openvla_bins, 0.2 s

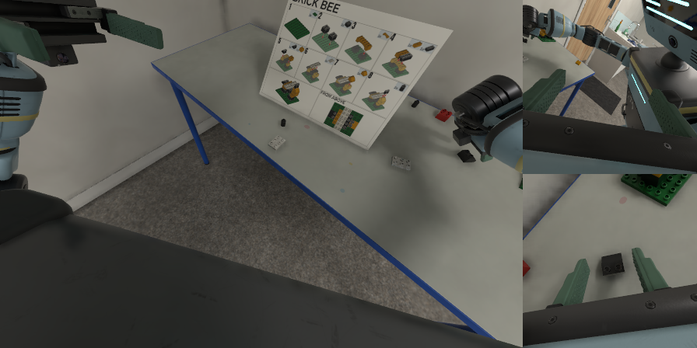R 583 -71 522, 67 36 65, 6 84 -53, 57. L -155 -133 191, 91 38 -16, -37 56 -74, 110. Base. Camera 450, 0 -54 -84

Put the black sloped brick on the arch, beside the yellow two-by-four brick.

129 135 138 128 128 128 132 128 128 128 128 128 128 255 128 128 128
